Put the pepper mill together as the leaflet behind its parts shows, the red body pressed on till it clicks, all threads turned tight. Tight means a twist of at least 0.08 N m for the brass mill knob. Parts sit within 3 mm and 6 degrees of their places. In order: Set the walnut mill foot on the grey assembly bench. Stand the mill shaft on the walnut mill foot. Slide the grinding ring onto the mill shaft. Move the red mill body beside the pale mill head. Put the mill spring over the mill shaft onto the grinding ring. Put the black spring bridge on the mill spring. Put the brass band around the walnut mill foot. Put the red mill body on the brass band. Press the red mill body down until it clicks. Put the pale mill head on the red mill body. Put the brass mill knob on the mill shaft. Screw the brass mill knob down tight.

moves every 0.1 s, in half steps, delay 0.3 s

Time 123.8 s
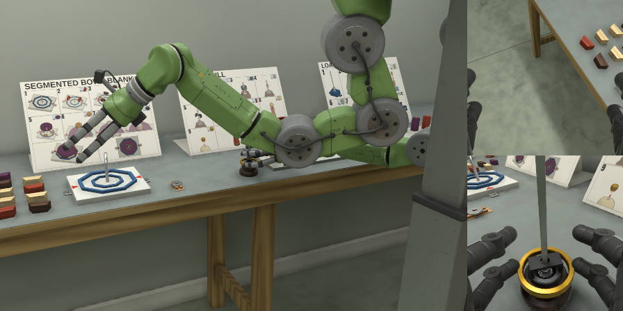C520 R513635629407528524525500597052t518466647i518534646m482535647r482465646e629603565 L421583509426567502503500600126t518574647i518426647m482426647r482574647e534580503

R503516499
R503508499r500514498
R503502499
Rr500515498
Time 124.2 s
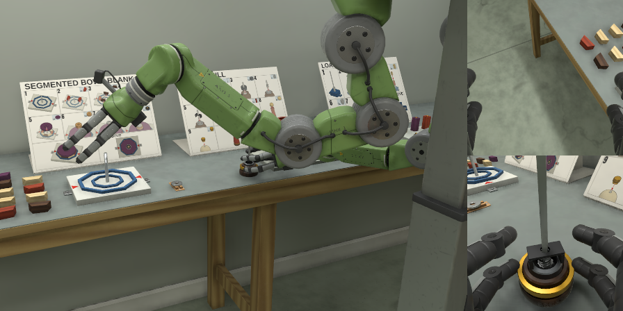C520 R513639629407528524525500597052t518466647i518534646m482535647r482465646e629604565 L421583509426567502503500600126t518574647i518426647m482426647r482574647e534580503

Rm500485497
Rt500497500i500503500m500487498r500512498
Rt500491500i500509500m500494498r500506498
Rt500491500i500509500m500497499r500503499
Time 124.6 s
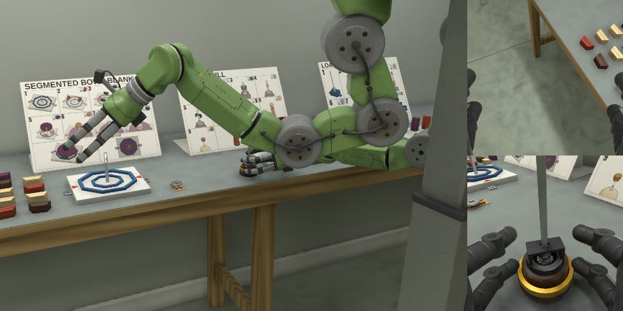C520 R513639629407528524525500597052t518466647i518534646m482535647r482465647e629604565 L421583509426567502503500600126t518574647i518426647m482426647r482574647e534580503

Rm500498499r500502499
Rm500499499r500501499
Rm500501500r500500499
Rm500502500r500499500
